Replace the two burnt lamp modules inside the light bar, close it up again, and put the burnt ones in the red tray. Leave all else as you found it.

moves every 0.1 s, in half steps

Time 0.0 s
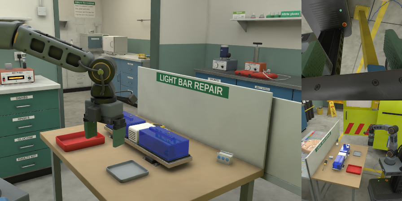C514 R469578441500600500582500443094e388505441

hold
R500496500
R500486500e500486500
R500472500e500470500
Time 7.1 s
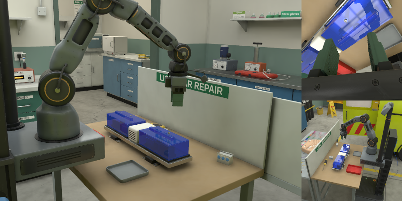C514 R527573529499600505501505400048e459479500

R497550632504530498500
R492552631504530498500
R487552633504532500500
R485552632504532500500
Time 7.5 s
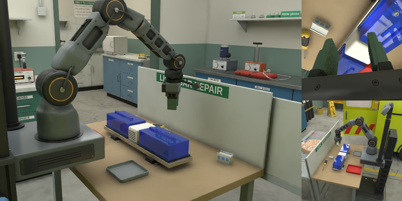C514 R525584557501600507478507403048e465487514

R480554628504530498500
R474556627504530498500
R469556627504530498500
R467558623504532498500
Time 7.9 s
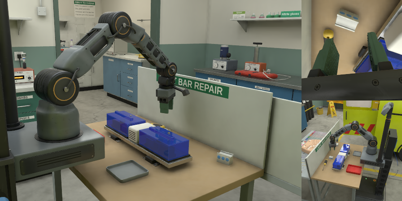C514 R520595584504600508457509410048e467499530

R462562620504532498500
R457562617504530500500
R457560605503526499500
R460554588504524498500
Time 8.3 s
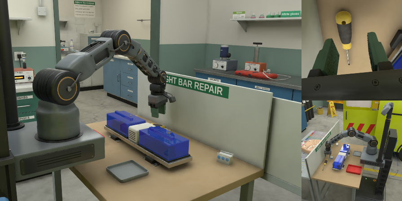C514 R511608608506599508438510422048e465516545

R470540564504518498500
R482526541503512499500
R493512519
R499504506
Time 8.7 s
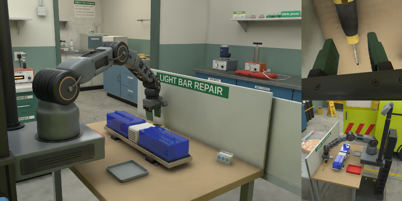C514 R507615618508599509431512428048e463525550

hold
R500500500500500500500
hold
R501500498
R508506498500502500500
R517514496500504500500
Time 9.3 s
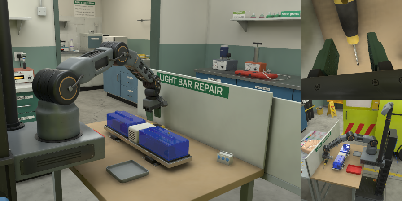C514 R507615618508599509431512429048e463526550

R519528495500506500500
R517540496
R510546499
R503546499500502500500
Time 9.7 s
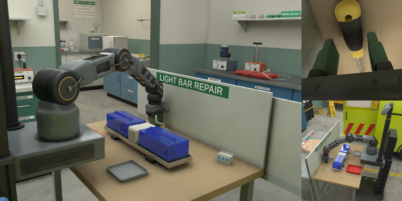C514 R510622617508599508429512431048e465532551

R500536500
R500524500500500500476
hold
hold
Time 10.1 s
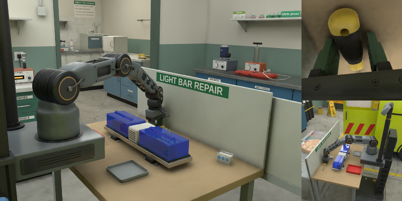C514 R510629617508599508428511431046e466537552

R500500500
hold
hold
hold
R500500500500500500490
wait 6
R500488500
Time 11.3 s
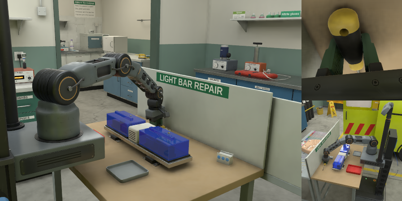C514 R510628617508599508428512431032e466537552

R500476500
R497464501
R493452500
R482424506
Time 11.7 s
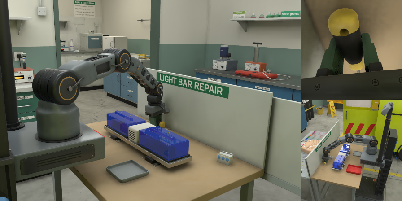C514 R510621617508599508428512431032e465531551

R466400510
R443392517500494500500
R424398521500484500500
R412416521497458501500
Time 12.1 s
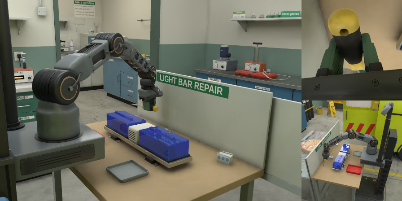C514 R499600621508599509432512427032e457515549

R410434517497430501500
R410452513497410501500
R410462506496398502500
R408472500496392502500
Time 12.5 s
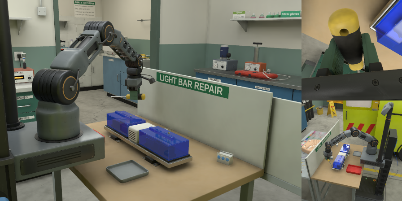C514 R479588624502600510487510401032e448505547

R409478496497392501500
R409484488498392499500
R408488481497392498500
R410494475497392498500
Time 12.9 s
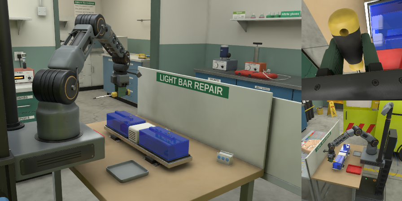C514 R460585621496600506562508422032e440498545

R411498473497392498500
R412502467498392499500
R414506464499392497500
R416510460499394497500
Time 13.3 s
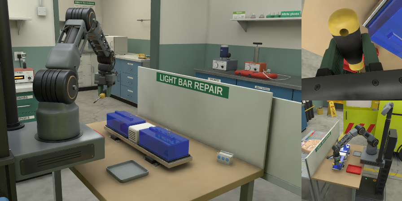C514 R443585616494600501598506480032e432493542

R420512458499394497500
R421516456499392497500
R422518455502392497500
R424522451504392498500
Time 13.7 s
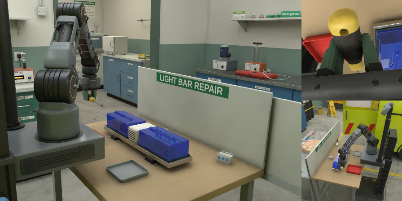C514 R426588607497600498583503556032e424489538

R427526451503392499500
R429530452501392498500
R430534450501396498500
R427542446503410499500
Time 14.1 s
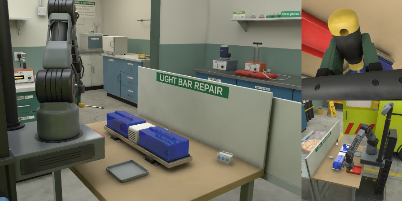C514 R408595595500600499508501600032e416487535

R425552442502428501500
R426570441502458501500
R430584443502482501500
R444592454
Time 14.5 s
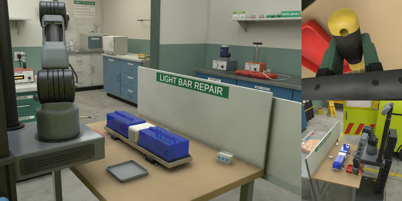C514 R394607585500600500473500596032e407490537

R459590468
R478570482
R491546492
R498532496
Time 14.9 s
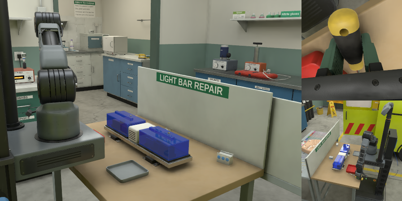C514 R386624578500600500472500596032e400499543

R500526500
R500516500
hold
hold
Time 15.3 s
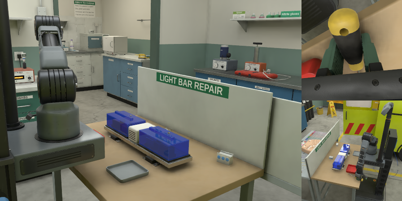C514 R386628578500600500472499596032e399501545

R500500500
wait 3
R500500500500500500531
hold
hold
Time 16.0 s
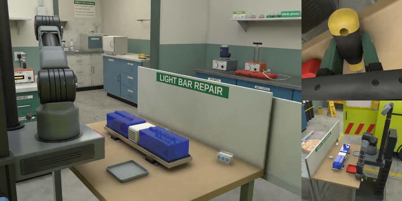C514 R386628578500600500472500596032e399501545

hold
hold
hold
hold
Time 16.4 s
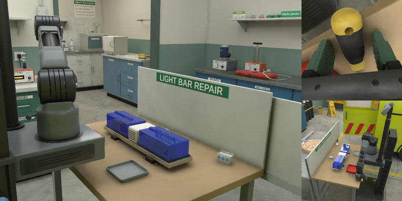C514 R386628578500600500472500596063e399501545

hold
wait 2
R501500498503500488500
R499498497507500474500
R497496498511500460500
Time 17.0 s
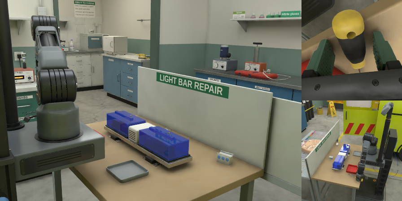C514 R386628578512599503472500596063e396502543

R497492498514500450500
R498490499517502438500
R499488502523502425500
R501488503527500413500
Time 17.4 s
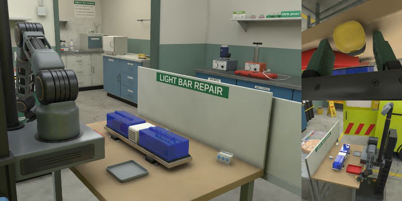C514 R386626578558580516473501596063e383508540

R502488501527498411500
R503490499526500412500
R503494499524500419500
R504498498520500433500
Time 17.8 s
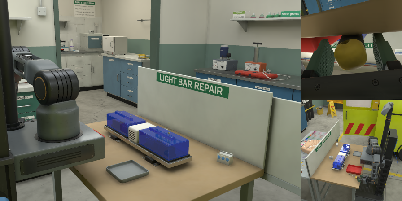C514 R385624578592529527472500596063e368531539

R502498497514500450500
R501504498507502469500
R501514498
R503516499501500498500
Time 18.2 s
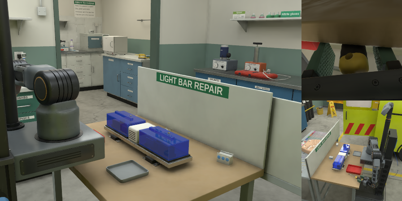C514 R385625578596509527473500596062e365544538

R503510499
hold
R503510499499500502500
hold
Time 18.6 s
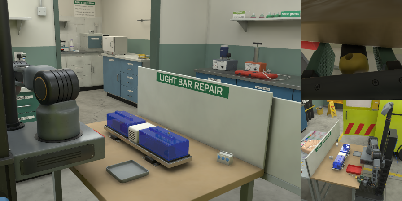C514 R385625578596508527473500596062e365545538

hold
R502506504
R501502506500500504460
R500500507500500504460
R501500506501500503460
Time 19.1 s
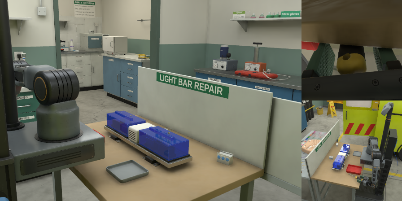C514 R385625579596509527473500596063e366545539

hold
hold
R502500501500498500462
hold
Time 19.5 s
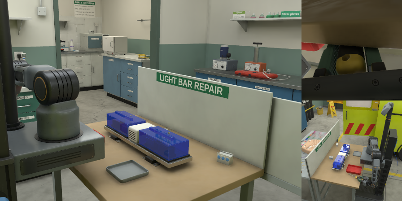C514 R386625579596509528472500596034e366545539

R500500500
hold
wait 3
R500488500
R500476500
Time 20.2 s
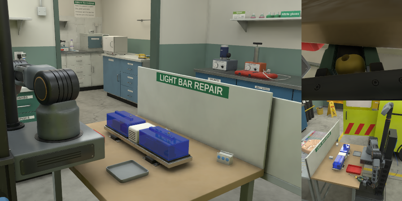C514 R386624579596509528472500596033e366544539

R500468500
R502460501
R505434508
R509408515499502502500
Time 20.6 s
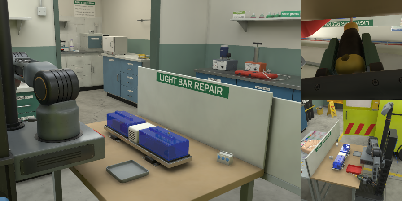C514 R386614580595509528471500596033e367534538

R517392527498502508500
R524384538495500516500
R532386550492500528500
R542394558489502538500
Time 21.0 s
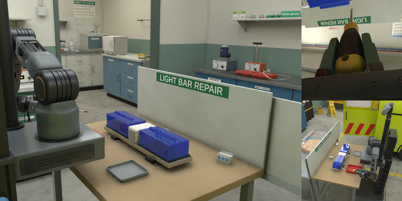C514 R390593586594519528472500596033e377510537

R547406564487510544500
R550418564491520546500
R550434552495544542500
R545450537498568534500
